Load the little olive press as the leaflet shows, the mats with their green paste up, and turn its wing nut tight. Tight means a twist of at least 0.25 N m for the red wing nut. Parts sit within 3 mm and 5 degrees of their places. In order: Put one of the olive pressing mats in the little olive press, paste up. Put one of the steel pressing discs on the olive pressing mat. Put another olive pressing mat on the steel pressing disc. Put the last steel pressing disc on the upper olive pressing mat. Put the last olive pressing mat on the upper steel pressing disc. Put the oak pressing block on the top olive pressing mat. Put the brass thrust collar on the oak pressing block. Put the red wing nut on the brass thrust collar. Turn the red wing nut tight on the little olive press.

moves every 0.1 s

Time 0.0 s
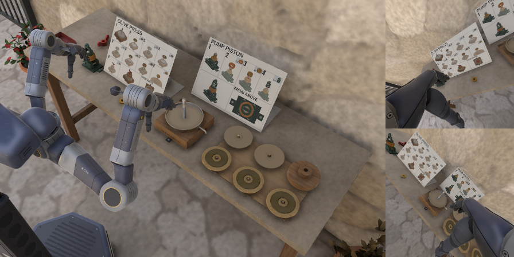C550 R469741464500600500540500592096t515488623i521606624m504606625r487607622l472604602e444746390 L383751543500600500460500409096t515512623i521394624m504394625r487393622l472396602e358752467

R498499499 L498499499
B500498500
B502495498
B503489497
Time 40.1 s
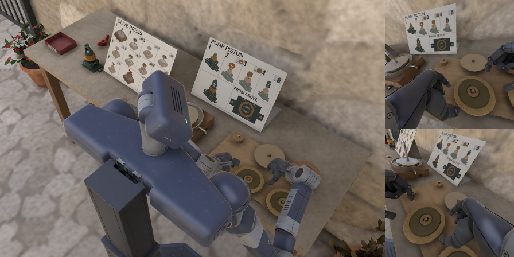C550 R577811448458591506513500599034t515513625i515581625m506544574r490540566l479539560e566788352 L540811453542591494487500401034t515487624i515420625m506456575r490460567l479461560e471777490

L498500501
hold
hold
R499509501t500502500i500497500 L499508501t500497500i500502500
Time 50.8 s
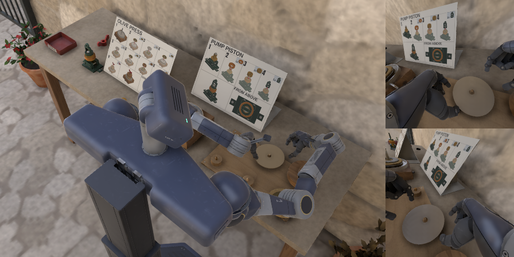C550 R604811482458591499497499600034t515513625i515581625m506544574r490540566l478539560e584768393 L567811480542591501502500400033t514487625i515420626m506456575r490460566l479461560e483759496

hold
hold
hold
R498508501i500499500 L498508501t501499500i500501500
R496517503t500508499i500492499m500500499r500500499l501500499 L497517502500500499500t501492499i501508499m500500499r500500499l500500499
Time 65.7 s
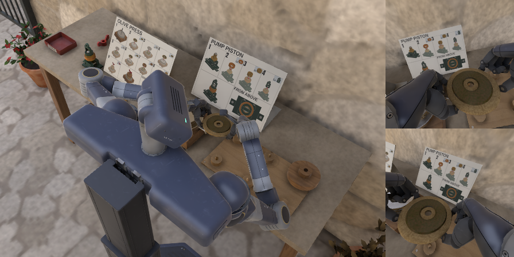C550 R538783485464591520550501587027t515518624i515576625m506544574r490540566l479539559e570784394 L513783499537590479451500413027t515482624i515424625m506457574r490460566l478461559e403736503

R466485539501495500500e500475544 L464485535500496500500
R466489540501495500500e494476541 L464490536500495500500
R467494541501495500500i500500501e488479539 L464494537500495500500t500500499
R467500542501496500500e484482536 L464499537500495501500
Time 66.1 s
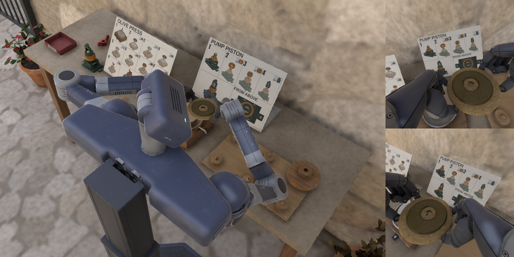C550 R525778500462591518544501590028t515517625i515576625m506544574r490540566l479539559e567774413 L499779513538590481456500410028t515483625i515424625m506457574r490460566l478461559e387728490

R468502542501496500500 L465501538500495500500
R469504541501496500500i500499500 L467504536500496500500
R471505538501496500500i500499499 L469505534500496500500
R478504529501497500500 L476503526
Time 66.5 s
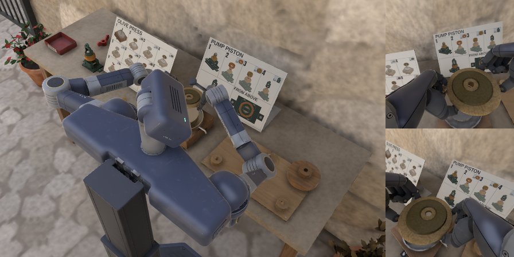C550 R511780519461591515538501593028t515517625i515576626m506543574r490540566l479539559e558766427 L484780530539590483462500408028t515483624i515424625m506457574r490460566l478461559e381729481

R486502519501498500500i500500499 L484501516501498500500
R495501508 L492500506
L498499500500499501500
R501500498501500500500 L501499498
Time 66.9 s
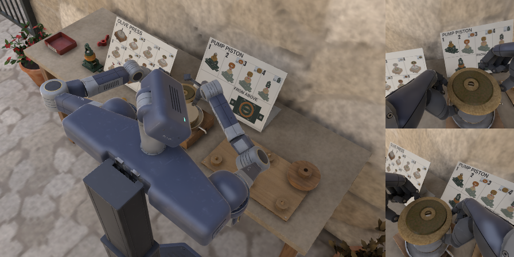C550 R505781527460591514535501594028t515517625i515576625m506544574r490540566l479539559e554764430 L478781537540590485464500407028t515483624i515424625m506457574r490460566l478461559e380730480

hold
R500500499
Rt500501499
hold
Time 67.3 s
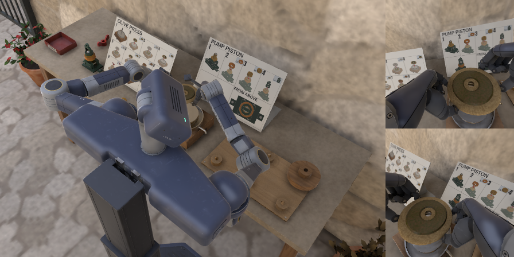C550 R505781527460591515535500594028t515517625i515576625m506544574r490540566l479539559e554764430 L478781537540591485465499406028t515483624i515424625m506457574r490460566l478461559e380730480

Ri500500501 Lt500500501
R501499497
R502499496 L502498497
Rt500500501 L502498496
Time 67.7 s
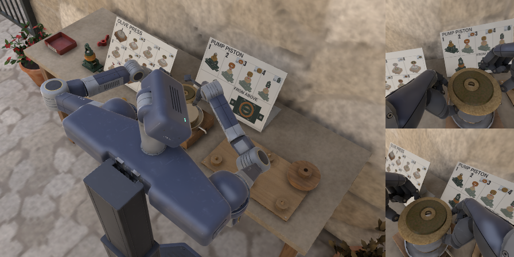C550 R506781526460591515535500594027t515518624i515577626m506543574r490540566l479539559e554764430 L478781537540591485465499406028t515483625i515424625m506457574r490460566l478461559e380730480

R501499498 L501499497t501499499
Ri500500499
hold
R500500498t501500500 L500500499501500500500
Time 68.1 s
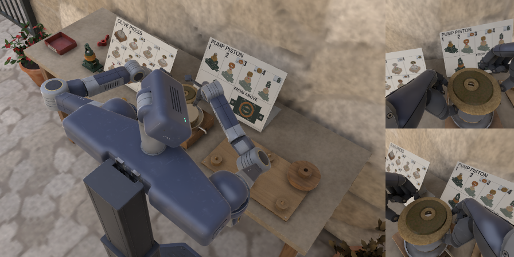C550 R506781526460591515535500594028t515517625i515576625m506544574r490540566l479539559e554764430 L478781536540591485465500406027t515482624i515424625m506457574r490460566l478461559e380730480

R499507499502500500500e500500501 L500506499503500500500e500502500
R499515500504500500500e502509494 L500513500504500500500e499507499
R500517500504500500500 L500516500503500500500e500510500
R500517499 L500516499502500499500e501511500
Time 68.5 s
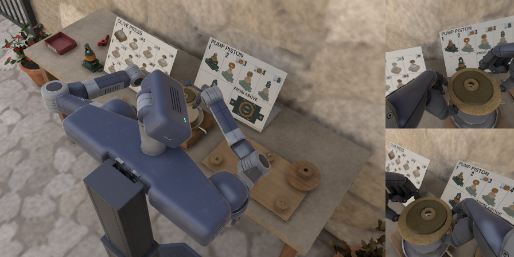C550 R506786527460590518535496594028t515517625i515577625m506544574r490540566l479539559e555768428 L478786537540591488465503407027t515482624i515424625m506457574r490460566l478461559e380732480

R500519499500500500500i500499500 L500519499500500500500
R500524498498500500500 L500524498498500500500
R500526498497500500500t500501499 L500527498497500500500t500500501
R501527497497500500500 L501529497497500500500
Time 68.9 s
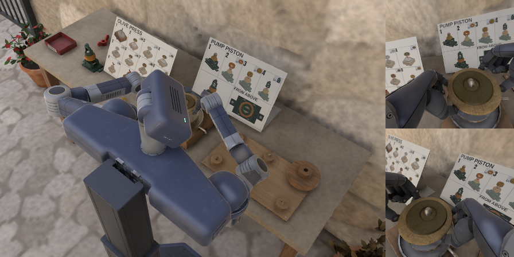C550 R506795527460590517535498594028t515517625i515576625m506544574r490540566l479539559e553771426 L478794537540591487465502406027t515482624i515424625m506457574r490460566l478461559e381739480

R501523497i500500501 L501524497t500500501
R501517497t500496500i500504500 L501516497t500504500i499497500e503508502
R503509496 L498508498t501505500i500495500
R505504496i500503500 L496504499t501505499
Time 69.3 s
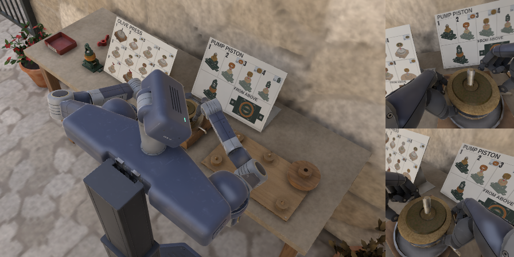C550 R506804526460591515535500594031t515515624i515579625m506544574r490540566l479539559e553774424 L478804536540590485464500407032t515486625i515421625m506457574r490460566l478461559e381743480

R506503496 L494503501t500502500i500499500
R506504497 L494503501t500499500
L496502500t500499500i500501500
R501500498
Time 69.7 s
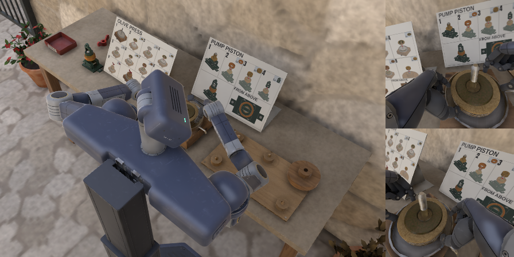C550 R508806525460591515535500594033t515514624i515581626m506544574r490540566l479539559e554775422 L476806537540590485465500406034t515487625i515420625m506457574r490460566l478461559e381743479

L500500499
hold
R501498498 L500498498
R502489498 L499488499
R503477498e506490505 L497476500
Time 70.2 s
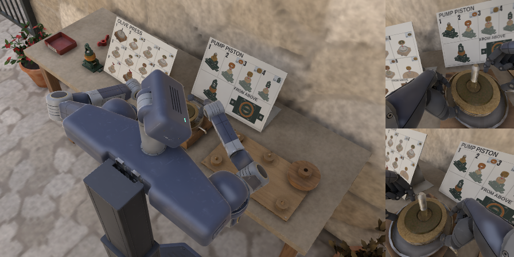C550 R509804525460591515535500594033t515514624i515581626m506544574r490540566l479539559e554775422 L476804537540590485465500406034t515487624i515420625m506457574r490460566l478461559e381742479

R503462498e508483509 L498463499
R503452497e507480511 L501453498
R509450493500501500500e509481508 L510450494
R519456487e514485501 L521455489500501500500
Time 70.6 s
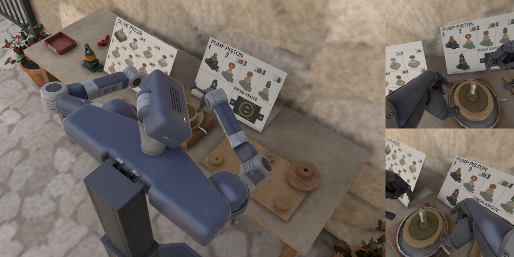C550 R511786524461591515536500593033t515514624i515581626m506544574r490540566l479539559e558768426 L477786537540591485465500406034t515487624i515420625m506457575r490460566l478461559e380731479

R532471480500502500500e519495490 L534470483500503500500
R541486475500504500500e522505480 L544486479500504500500
R545497472499504501500e522511474 L548496478500505500500e527495532
R546500471500504500500e520512471 L548500477500505500500e531498533
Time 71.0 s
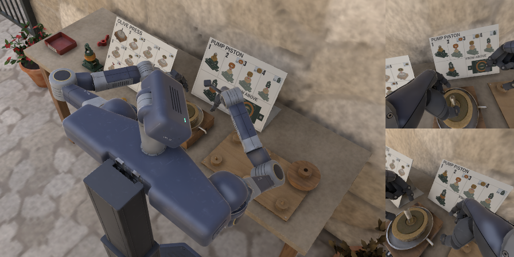C550 R527778514461591517540500591033t515514624i515581626m506544574r490540566l479539559e567769418 L494778529539591483460500409034t515487624i515420625m506457575r490460566l478461559e388725490

R545503470500504500500 L547503476500504500500e534502532
R544505470499504500500 L547505475500504500500e539507532
R543508470499504500500 L546507474500504500500e541510529
R543510469500504500500 L545509474500504500500e543512527
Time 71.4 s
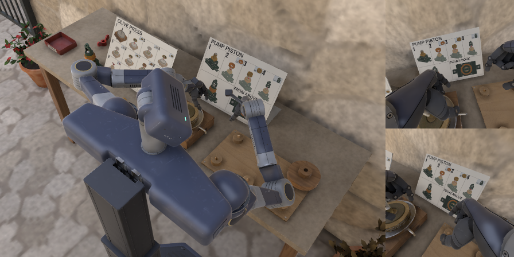C550 R547780502463591520546500589033t515514624i515581626m506544574r490540566l479539559e574775403 L515780519537591480454500411034t515487624i515420625m506457575r490460566l478461559e404727503

R542513468500504500500e502509480 L545512473500504500500e546514523
R542511468500504500500e501513466 L545511473501504499500e548513519
R541515467500504500500e500515465 L544514472500504499500e549515515
R541513467500504500500e498512468 L544513473500504500500e551514511
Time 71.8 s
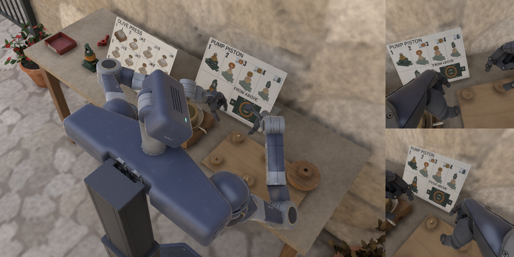C550 R563785491463591522551500586033t515514624i515581626m506544574r490540566l479539559e574782388 L532785509537590478449500414034t515487624i515420625m506457575r490460566l478461559e425733512

R540513468500503500500e496511471 L543513473501504500500e552514508
R540513469500503500500e495510473 L543513473501504500500e551513503
R541514468500504500500e495508475 L543513473500504500500e551512499
R541514468500504500500 L543513473500504499500e551511495
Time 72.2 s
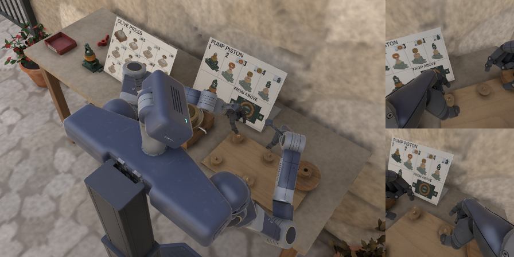C550 R584792475465590524556500583033t515514624i515581626m506544574r490540566l479539559e572787375 L554792496534591476443499418034t515487624i515420625m506457575r490460566l478461559e447738514

R540513469499504499500 L543513473500504499500e548511492
R540513469499504499500 L543513473500504500500e549510488
R540513469500504500500 L543513473500503500500e547510485
R540513469500504500500 L544513473500504499500e547509481
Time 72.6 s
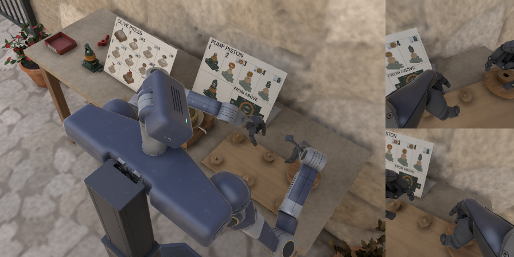C550 R602798462467591526561500579033t515514624i515581626m506544574r490540566l479539559e570788367 L573798484532591474438499421034t515487624i515420625m506457575r490460566l478461559e468743509

R539513469500505500500 L544513473500504499500e544509478
R539513469500505500500 L543512474501504499500e543507475
R539513469500504500500 L542512474501504499500e541506472
R538512470500504499500 L541512475500504499500e537506470
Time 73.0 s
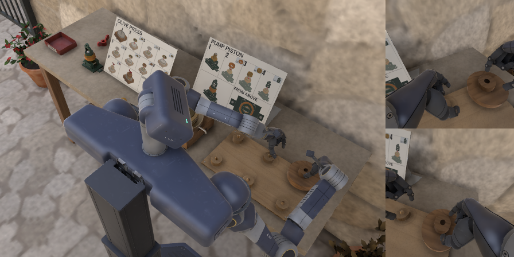C550 R620804449468590528566500575033t515514624i515581626m506544574r490540566l479539559e570788362 L593804473531591472433500425034t515487624i515420625m506457575r490460566l478461559e487745498

R531510476500503499500 L533510480e531505472
R521507483499502500500 L523506486500502499500
R510503491 L511502493
R502500497500501499500
